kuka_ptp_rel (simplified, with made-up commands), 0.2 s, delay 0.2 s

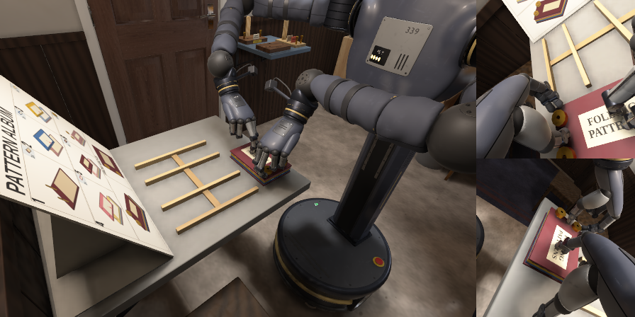R joints 94 53 -118 105 124 -40 -65, 454 -156 37, 2 5 -100, -4 100 5, 96, tips 15 -12 123, 24 106 124, 7 107 125, -10 41 66, -21 39 60. L joints 78 15 -99 110 41 -98 113, 469 -8 42, 0 -1 -100, -96 -27 0, 32, tips 15 -23 125, 24 -70 125, 6 -70 125, -10 -40 66, -22 -39 60. Torso joints 689. Base. Camera 800 366 451, -42 -67 -61, -86 51 4

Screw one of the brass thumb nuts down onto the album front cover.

L: GRIP(32.2)
